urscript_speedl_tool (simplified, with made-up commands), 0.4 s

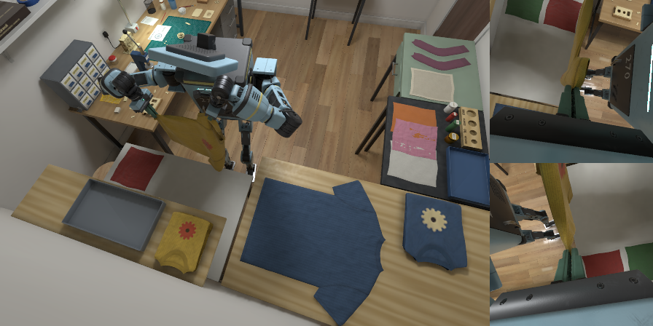R -519 948 768, 29 95 -12, -31 -3 -95, 4. L -213 862 672, -40 91 9, 29 3 96, 4. Base. Camera 1382, -6 89 45, 100 7 0

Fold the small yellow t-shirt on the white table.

right: speedl(in_tool([-0.004, 0.017, 0.012, -0.03, -0.02, -0.01]), a=5)
right: rq_move(252)
left: speedl(in_tool([-0.005, -0.017, 0.012, 0.04, 0.01, 0.00]), a=5)
left: rq_move(255)
set_base([0.000, 0.000, 0.000])
